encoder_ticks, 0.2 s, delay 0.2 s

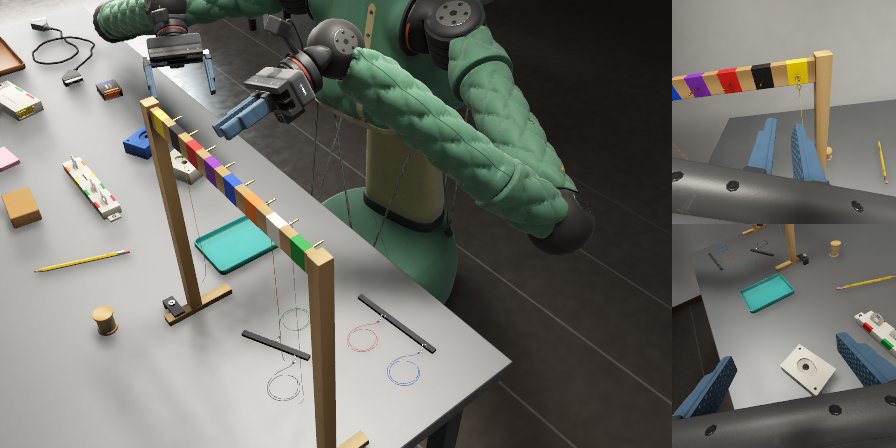R joints 61 57 -45 141 -105 63 20, 586 -102 956, 45 68 -58, 85 -53 4, 110. L joints 67 54 -34 120 -137 72 19, 814 309 1151, 95 -16 -26, -25 -90 -35, 18. Torso joints 450. Camera 1305 927 1658, -57 -49 -66, -64 77 -1
2742,2695,1537,3650,850,2768,2279,110,2809,2663,1659,3415,491,2867,2267,18,450

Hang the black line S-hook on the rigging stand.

2742,2695,1537,3650,850,2768,2280,110,2820,2709,1609,3411,526,2868,2094,18,450
